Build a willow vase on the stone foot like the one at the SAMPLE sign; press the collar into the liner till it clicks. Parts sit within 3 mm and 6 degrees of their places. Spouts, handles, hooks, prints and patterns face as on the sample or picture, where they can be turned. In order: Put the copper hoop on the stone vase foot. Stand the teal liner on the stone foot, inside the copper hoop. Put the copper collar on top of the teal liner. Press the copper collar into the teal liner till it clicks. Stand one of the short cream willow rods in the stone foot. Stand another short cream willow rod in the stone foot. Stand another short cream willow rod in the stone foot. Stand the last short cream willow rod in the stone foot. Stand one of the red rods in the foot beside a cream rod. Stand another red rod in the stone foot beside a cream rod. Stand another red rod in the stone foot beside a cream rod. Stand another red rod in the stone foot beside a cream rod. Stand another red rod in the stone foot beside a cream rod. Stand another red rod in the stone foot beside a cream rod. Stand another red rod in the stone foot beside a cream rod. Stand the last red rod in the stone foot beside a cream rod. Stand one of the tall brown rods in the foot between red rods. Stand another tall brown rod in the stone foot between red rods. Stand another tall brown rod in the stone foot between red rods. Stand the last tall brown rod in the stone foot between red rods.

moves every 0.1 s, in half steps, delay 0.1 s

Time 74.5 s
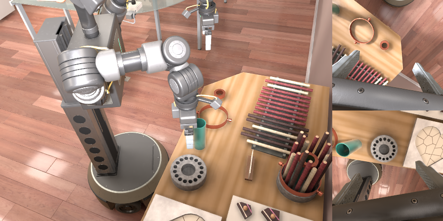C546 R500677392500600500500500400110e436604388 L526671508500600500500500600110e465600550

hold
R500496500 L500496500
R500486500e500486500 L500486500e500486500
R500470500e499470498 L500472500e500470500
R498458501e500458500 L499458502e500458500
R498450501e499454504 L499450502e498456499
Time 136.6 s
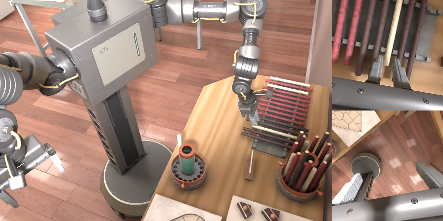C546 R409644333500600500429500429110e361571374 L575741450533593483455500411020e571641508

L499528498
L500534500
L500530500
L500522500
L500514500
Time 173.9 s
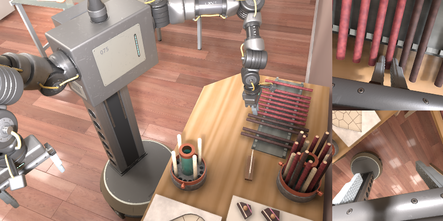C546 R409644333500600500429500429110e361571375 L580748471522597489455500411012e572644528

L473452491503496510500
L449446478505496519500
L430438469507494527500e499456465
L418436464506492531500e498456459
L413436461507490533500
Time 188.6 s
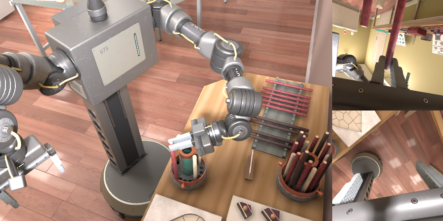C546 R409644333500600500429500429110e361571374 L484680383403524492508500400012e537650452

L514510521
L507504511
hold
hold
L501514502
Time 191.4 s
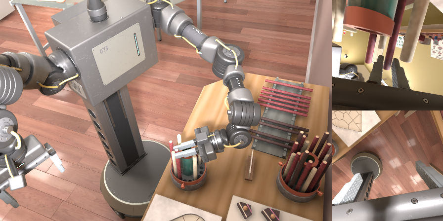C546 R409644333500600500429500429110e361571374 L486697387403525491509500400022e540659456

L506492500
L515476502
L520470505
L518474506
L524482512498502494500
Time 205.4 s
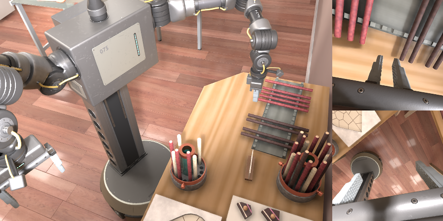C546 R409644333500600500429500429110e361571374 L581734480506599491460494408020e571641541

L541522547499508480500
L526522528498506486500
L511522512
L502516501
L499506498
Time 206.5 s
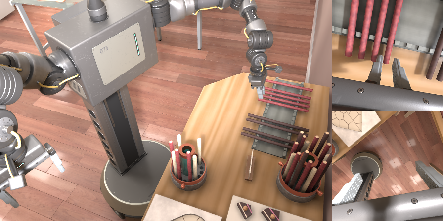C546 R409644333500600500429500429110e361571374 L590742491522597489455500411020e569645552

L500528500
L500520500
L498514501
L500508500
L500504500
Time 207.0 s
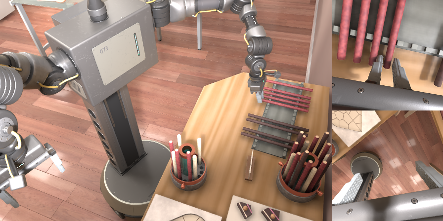C546 R409644333500600500429500429110e361571374 L590749491522597489455500411020e569649550

hold
L500500500500498500479
hold
hold
hold
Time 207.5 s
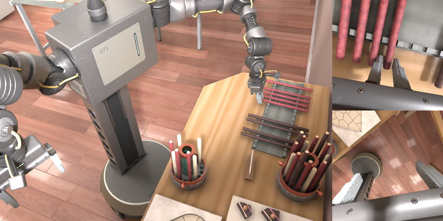C546 R409644333500600500429500429110e361571374 L590750490522597489456500410020e569649550

hold
hold
hold
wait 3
L500480500
L498460501501500502500
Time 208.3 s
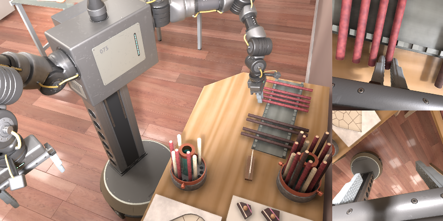C546 R409644333500600500429500429110e361571374 L590750491522597489456500410012e569649550

L486450493502500506500
L471448483503498510500
L450444468505496517500e511466464
L431438456509496527500
L419436451510494530500
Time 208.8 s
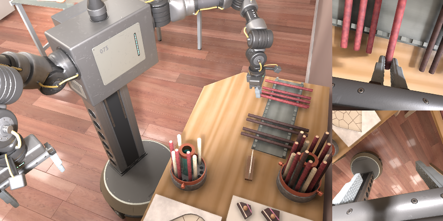C546 R409644333500600500429500429110e361571374 L584737487515598491457498410012e570643548

L414438446509494533500e509460433
L412442447509494533500e506452428
L409442445509494535500e502444427
L409444445511494534500e500456428
L408442441509494535500e496470429
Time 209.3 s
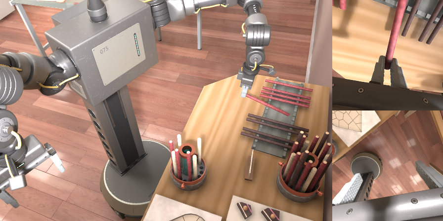C546 R409644333500600500429500429110e361571374 L561721474486599499463494407012e572631531

L406446440509494535500
L406448442510494537500
L408448441510492537500
L408448439510492537500
L406450442510492537500
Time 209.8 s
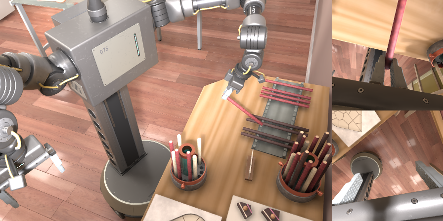C546 R409644333500600500429500429110e361571374 L537706458456590507471493405012e571626514

L406450442510492539500
L406452442508492539500e489520449
L409454443508492537500
L409456443510492537500
L408458441510492539500
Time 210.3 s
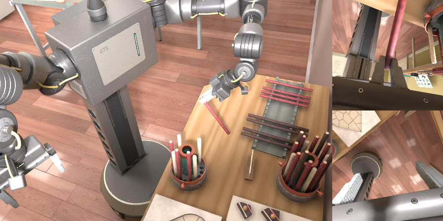C546 R409644333500600500429500429110e361571374 L512693443428569510480493402012e568631499

L411458437510492539500
L412460432510492539500
L415464427510492537500
L422468423507492533500
L442478422505494528500
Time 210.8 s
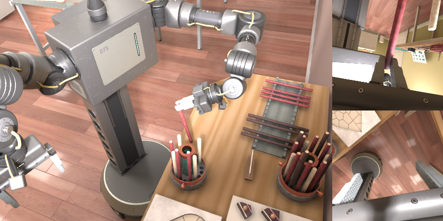C546 R409644333500600500429500429110e361571374 L488682426409540511487498401012e563646485

L469492428505494519500
L499504440503496512500
L521512453
L525514471
L520510482
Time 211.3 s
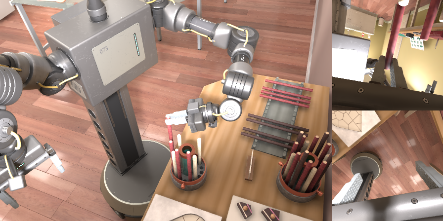C546 R409644332500600500429500429110e361571374 L482681408403524509491500400012e555651471

L511506493
L503502497
L500500500
hold
L501502502
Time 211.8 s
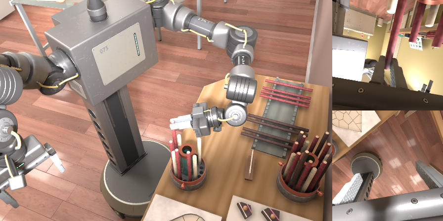C546 R409644333500600500429500429110e361571374 L485682406403525509491500400012e553649469

L499514502
L498524501
L498526501
L500524500
L500522500
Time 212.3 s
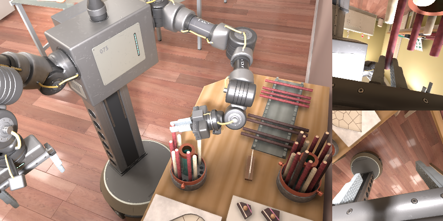C546 R409644333500600500429500429110e361571374 L484687406403525509491500400012e553651468

L500518500
L501514502
L501516502
L500520500
L500522500
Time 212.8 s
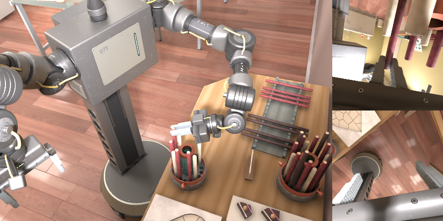C546 R409644333500600500429500429110e361571374 L485692406403525509491500400012e552653468

L500522500
L500520500
L500516500
L500510500
L500504500
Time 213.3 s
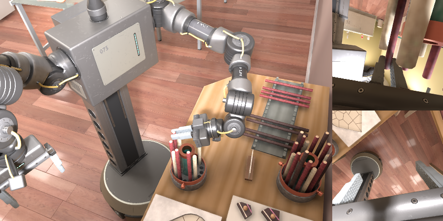C546 R409644333500600500429500429110e361571374 L485697406403525509491500400012e551655467

L500502500
hold
hold
L500502500500500500510
L500502500500500500508
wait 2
L504490501
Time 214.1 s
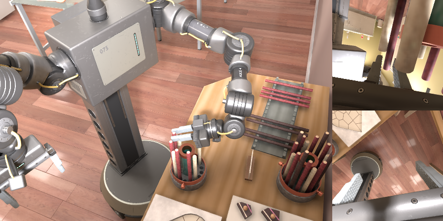C546 R409644333500600500429500429110e361571374 L485697406403525509491500400020e551655466

L515474500
L521468501
L521472501
L525484510499500496500
L539496523497502488500
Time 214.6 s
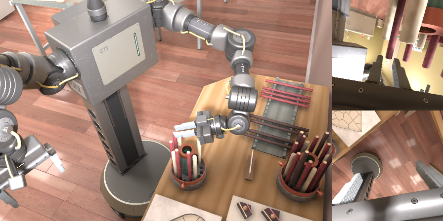C546 R409644333500600500429500429110e361571374 L488692406404525509491500400020e552651467

L556510541495504481500
L571524558493506473500
L582534567491506467500
L583538571491508465500
L581540574491508465500
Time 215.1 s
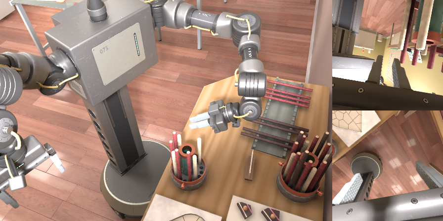C546 R409644333500600500429500429110e361571374 L504696418411544510488497401020e559639476

L581540574491508465500
L579542574491508465500e520452553
L578542575491508465500e519456555
L580542576490508463500
L579540574490506463500
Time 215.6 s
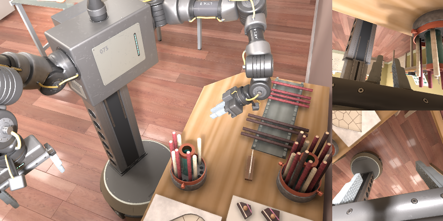C546 R409644333500600500429500429110e361571374 L526707437430570510479493402020e565627490

L579540572491506465500
L579540572491508465500e518498568
L579542574491508465500e517510572
L579540572491508465500e516516576
L580540570491506465500e515522581
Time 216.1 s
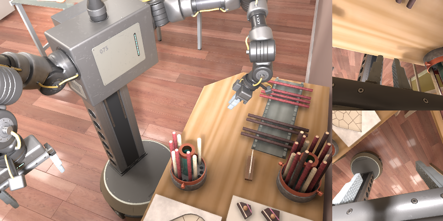C546 R409644333500600500429500429110e361571374 L547718457456590506471492405020e570624508

L581540572491506465500e511526582
L581538572491508465500
L580536570491508465500e500524581
L583534571491506465500e496532588
L583534573490506463500
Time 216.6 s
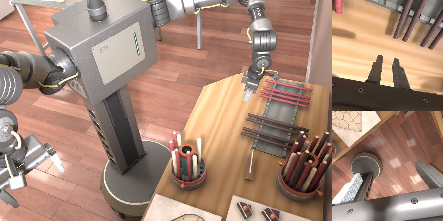C546 R409644333500600500429500429110e360570374 L569728476487599499462494408020e572630530

L580532570491506465500e487536592
L573528566491506467500
L562524554493504473500
L548522539494504479500
L528522521496502486500
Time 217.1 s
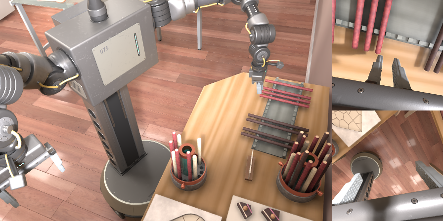C546 R409644333500600500429500429110e361571374 L589737494516598491456499410020e568639553

L513522509
L502516501
hold
hold
hold
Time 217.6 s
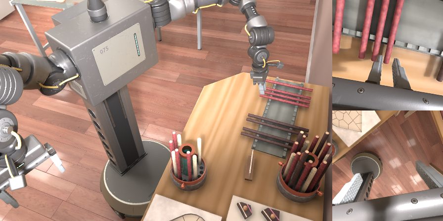C546 R409644333500600500429500429110e361571374 L593741497522597490455500411020e568642556

hold
L500514500
L500530500
L500534500500502500500
L500530500
L500522500
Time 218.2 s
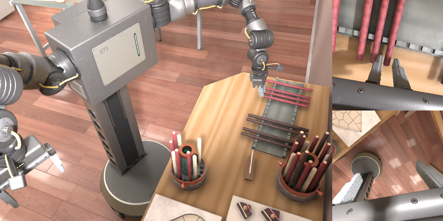C546 R409644333500600500429500429110e361571374 L593746497522597489455500411020e568644554

L500514500
hold
L500502500
hold
L500500500498500501479
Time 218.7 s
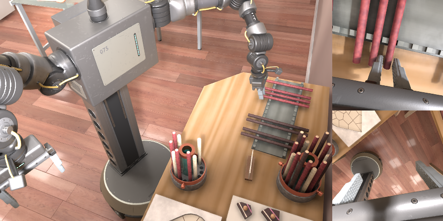C546 R409644333500600500429500429110e361571374 L593750497522597489455500411020e568645553

hold
hold
hold
hold
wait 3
L500480500
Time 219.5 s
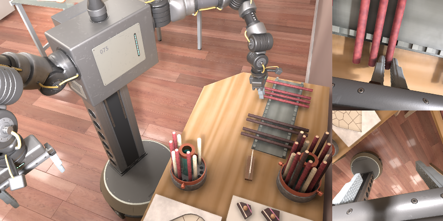C546 R409644333500600500429500429110e361571374 L593750497521597489455500411012e568645554

L498462499
L491452490501498504500
L481452476503496510500e507474480
L464448456503494518500e512466458
L450444437502492524500
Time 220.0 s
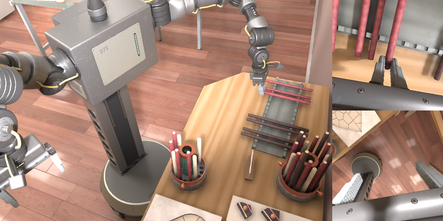C546 R409644333500600500429500429110e361571374 L591740495519598489456498410012e568641554

L441440426503490528500
L438440423504488532500
L438440423504488532500
L438442423504488532500
L438442423503490534500
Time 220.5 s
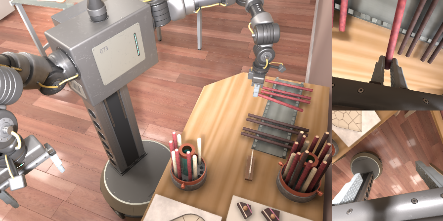C546 R409644333500600500429500429110e361571374 L576725476494600493466491406012e572633537

L438442423503488534500e500478430
L438442423503488534500e496476431
L436440420503488534500e494474429
L438442421503488534500e490474432
L440442421503488534500
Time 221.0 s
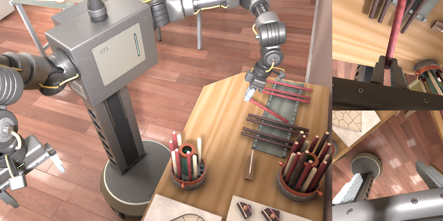C546 R409644333500600500429500429110e361571374 L560709455464593494480486403012e571627518

L439444419503488534500
L437444417503488534500
L437446417503488534500
L439448417503488534500
L439452417503488534500
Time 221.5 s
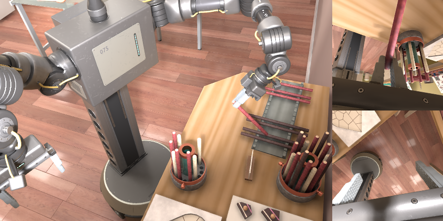C546 R409644333500600500429500429110e361571374 L543694433438578491496486401012e568626500

L438456415503486534500
L439458410501486537500
L441464410501486537500
L441472408503486536500
L441480408503486534500
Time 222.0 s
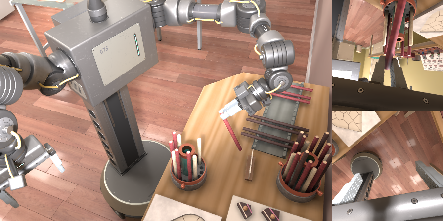C546 R409644333500600500429500429110e361571374 L526682410417554485512490401012e562633483

L444488411502488532500
L450496420502488531500
L457502437503490526500
L464506458501492518500
L471508485501494510500
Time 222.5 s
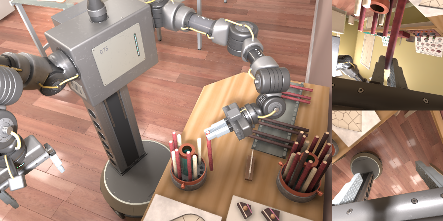C546 R409644332500600500429500429110e361571374 L512680388407529477524499403012e552646467

L477510506499498504500
L481510515
L483510515500500500500
L490506509
hold
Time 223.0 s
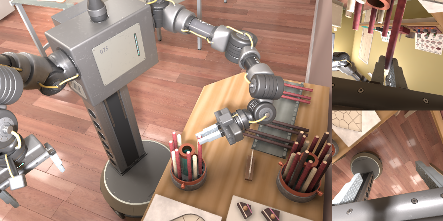C546 R409644333500600500429500429110e361571374 L506682388406524475526500403012e553655469

hold
hold
L501510502
L501524502
L498528501
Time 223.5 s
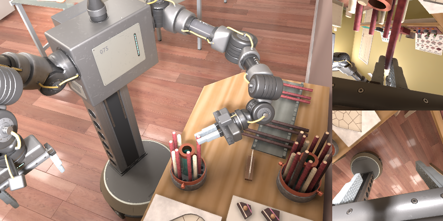C546 R409644333500600500429500429110e361571374 L505683388406525475526500403012e553656470

L498526501
L500520500
L500516500
L500514500
L500516500
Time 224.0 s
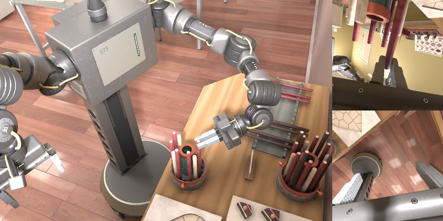C546 R409644333500600500429500429110e361571374 L505689388406524475526500403012e552658469

L500520500
L500524500
L501522502
L501520502
L500516500
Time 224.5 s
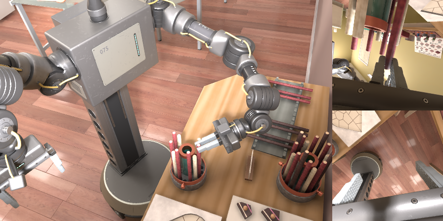C546 R409644333500600500429500429110e361571374 L505695388406524475526500403012e551660469

L500510500
hold
L500502500
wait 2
L500502500500500500510
L500502500500500500508
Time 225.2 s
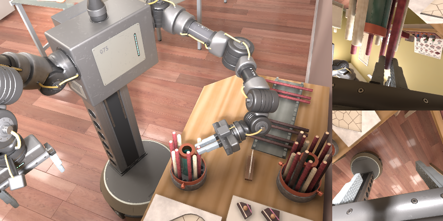C546 R409644333500600500429500429110e361571374 L505697388406524475526500403012e551661468

hold
hold
L504488501
L514474505
L520468507
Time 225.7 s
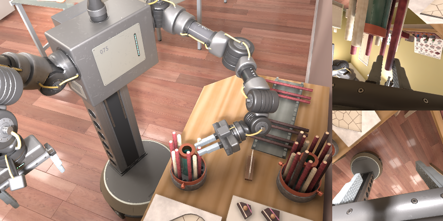C546 R409644333500600500429500429110e361571374 L505697388406524475526500403020e551661468

L519474509499500498500
L524486519498502494500
L534500536499506488500
L548514558498508478500
L560526577496510470500
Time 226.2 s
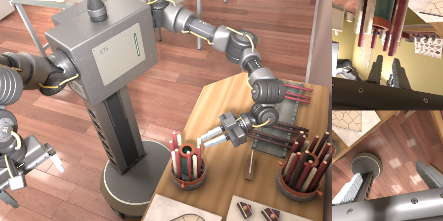C546 R409644333500600500429500429110e361571374 L512692393407529476524498403020e555655472

L567534588498512468500
L568538592497514466500
L565540590497514464500
L565540590497514464500
L566540592497514464500
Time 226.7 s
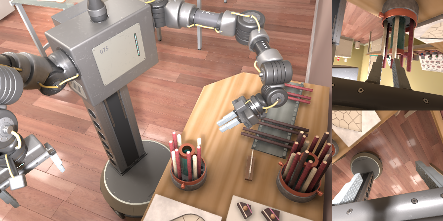C546 R409644333500600500429500429110e361571374 L529701415418555484512489401020e564644486

L566540592499514463500
L566540592499514463500
L565538590497514464500e518470568
L565538590497512464500e515474573
L565538590497512464500e511482572
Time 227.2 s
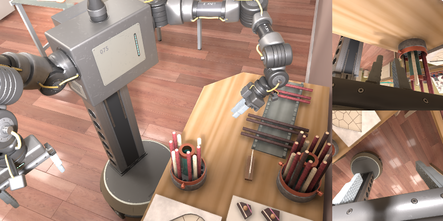C546 R409644333500600500429500429110e361571374 L547712440439579491495485401020e570636504

L568540592497514464500e508484570
L567542590497514464500
L568540587497512464500
L568540587497512464500
L568538586497512464500
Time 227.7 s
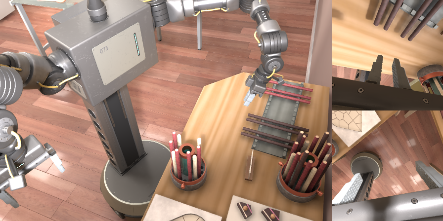C546 R409644333500600500429500429110e361571374 L565723464467594493479486403020e572633524

L569538589499512463500
L569534589499514463500
L568532587497514464500
L565530582495512464500
L563528581497510466500
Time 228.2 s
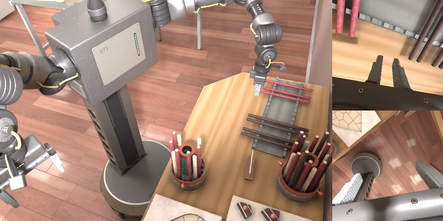C546 R409644333500600500429500429110e361571374 L584732487499600492463492407020e570636545

L553526569499510471500
L540522549498508478500
L524520529498504486500
L512520513
L503516503
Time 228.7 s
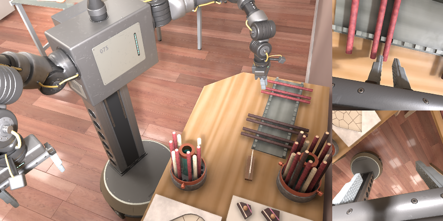C546 R409644333500600500429500429110e361571374 L596739503521597489455500411020e565641561

hold
hold
L500500500
hold
L500508500
L500522500
